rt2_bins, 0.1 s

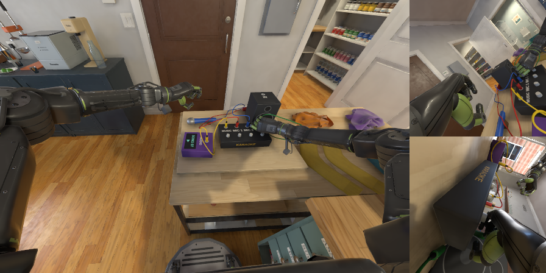R 664 -352 85, 93 -5 -36, 6 100 2, 15, tips 16 26 106, 17 69 107, 7 43 69, -10 41 61, -22 40 55. L 658 -12 239, 35 -51 -79, -37 69 -62, 14, tips 17 -27 106, 17 -68 108, 7 -44 74, -10 -40 66, -21 -39 60. Base. Camera 104 -8 577, 70 -6 -72, -8 -100 0

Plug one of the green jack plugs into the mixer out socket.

0 120 128 130 128 128 128 217 128 128 128 128 128 128 128 129 129 128 128 128 128 128 128 128 128 128 128 128 128 216 128 128 128 128 128 128 128 128 128 128 128 128 128 128 128 128 128 128
